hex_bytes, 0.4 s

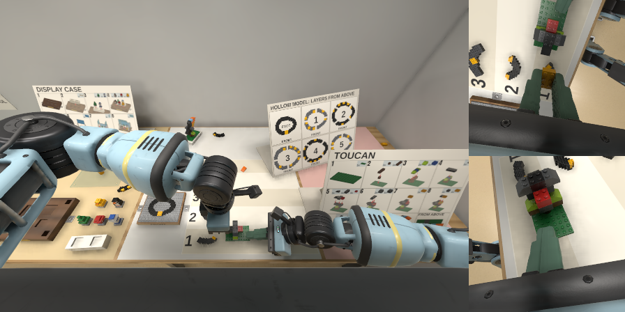R 54 570 168, -80 60 10, 13 0 99, 0. L -36 468 173, -1 100 0, 1 0 -100, 15. Base. Head 0 48. Camera 588, 0 74 67, 100 0 0

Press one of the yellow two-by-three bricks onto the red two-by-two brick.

800800800800800800FFFA957B69258097FA818FFF800800800800800
